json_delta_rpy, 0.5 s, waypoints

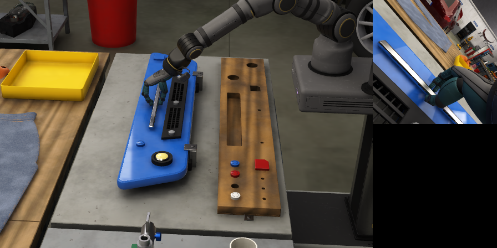R 633 229 46, 0 -3 -100, 100 1 0, 16, tips 12 23 104, 17 52 105, 4 52 105. Base. Camera 453 1943 969, 4 -86 -50, -100 -6 2

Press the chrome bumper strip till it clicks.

{"arm": {"position": {"x": 19.2, "y": -3.0, "z": 10.4}, "grip": 0.31, "thumb": {"thumb_x": 0.9, "thumb_y": -2.6, "thumb_z": 0.0}, "index": {"index_x": 0.0, "index_y": 6.0, "index_z": 0.0}, "middle": {"middle_x": 0.0, "middle_y": 6.0, "middle_z": 0.0}}, "base": {"forward": 0.0, "left": -0.1, "turn_left": 0.0}}
